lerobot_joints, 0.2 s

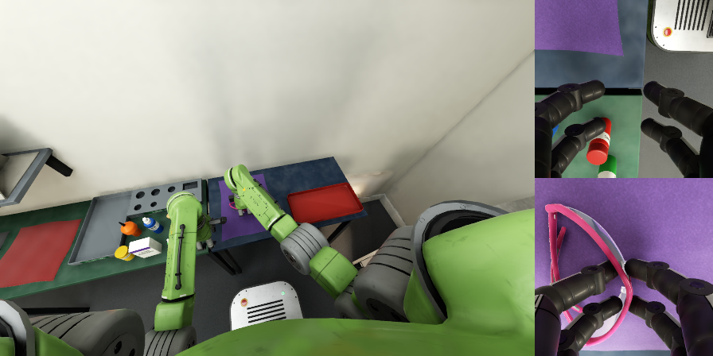R joints -28 -8 65 36 143 114 -10, 473 15 34, 0 0 -100, -100 -1 0, 2, tips 18 -10 146, 18 9 147, -18 9 147, -18 -9 147. L joints -7 -49 73 84 52 -138 60, 357 165 91, 0 0 -100, -100 -1 0, 31, tips 18 23 147, 18 -24 147, -18 -24 147, -18 24 147. Torso joints 797. Base. Head -11 54. Camera 104 -14 783, 57 -12 -81, -20 -98 0
{"right_j1.pos": -28.5, "right_j2.pos": -7.8, "right_j3.pos": 65.0, "right_j4.pos": 36.1, "right_j5.pos": 142.6, "right_j6.pos": 113.8, "right_j7.pos": -9.7, "right_grip.pos": 2, "right_thumb_x.pos": 18.1, "right_thumb_y.pos": -9.8, "right_thumb_z.pos": 146.4, "right_index_x.pos": 18.4, "right_index_y.pos": 8.6, "right_index_z.pos": 146.7, "right_middle_x.pos": -18.4, "right_middle_y.pos": 9.0, "right_middle_z.pos": 146.8, "right_ring_x.pos": -18.4, "right_ring_y.pos": -9.4, "right_ring_z.pos": 146.8, "left_j1.pos": -7.0, "left_j2.pos": -48.7, "left_j3.pos": 73.0, "left_j4.pos": 83.5, "left_j5.pos": 52.1, "left_j6.pos": -137.7, "left_j7.pos": 59.6, "left_grip.pos": 25, "left_thumb_x.pos": 18.4, "left_thumb_y.pos": 23.5, "left_thumb_z.pos": 146.6, "left_index_x.pos": 18.4, "left_index_y.pos": -23.9, "left_index_z.pos": 146.8, "left_middle_x.pos": -18.4, "left_middle_y.pos": -23.9, "left_middle_z.pos": 146.8, "left_ring_x.pos": -18.4, "left_ring_y.pos": 23.8, "left_ring_z.pos": 146.8, "t1.pos": 796.8, "forward.pos": 0.0, "left.pos": 0.0, "turn_left.pos": 0.0, "pan.pos": -11.4, "tilt.pos": 54.5}

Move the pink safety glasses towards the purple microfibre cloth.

{"right_j1.pos": -28.4, "right_j2.pos": -7.9, "right_j3.pos": 64.9, "right_j4.pos": 36.1, "right_j5.pos": 142.6, "right_j6.pos": 113.7, "right_j7.pos": -9.7, "right_grip.pos": 4, "right_thumb_x.pos": 18.1, "right_thumb_y.pos": -11.2, "right_thumb_z.pos": 145.4, "right_index_x.pos": 18.4, "right_index_y.pos": 10.6, "right_index_z.pos": 145.7, "right_middle_x.pos": -18.4, "right_middle_y.pos": 10.5, "right_middle_z.pos": 145.9, "right_ring_x.pos": -18.4, "right_ring_y.pos": -11.4, "right_ring_z.pos": 145.8, "left_j1.pos": -7.0, "left_j2.pos": -48.7, "left_j3.pos": 73.0, "left_j4.pos": 83.5, "left_j5.pos": 52.1, "left_j6.pos": -137.7, "left_j7.pos": 59.6, "left_grip.pos": 25, "left_thumb_x.pos": 18.4, "left_thumb_y.pos": 23.5, "left_thumb_z.pos": 146.6, "left_index_x.pos": 18.4, "left_index_y.pos": -23.9, "left_index_z.pos": 146.9, "left_middle_x.pos": -18.4, "left_middle_y.pos": -23.9, "left_middle_z.pos": 146.9, "left_ring_x.pos": -18.4, "left_ring_y.pos": 23.8, "left_ring_z.pos": 146.9, "t1.pos": 796.8, "forward.pos": -0.1, "left.pos": 0.0, "turn_left.pos": 0.0, "pan.pos": -11.3, "tilt.pos": 54.5}
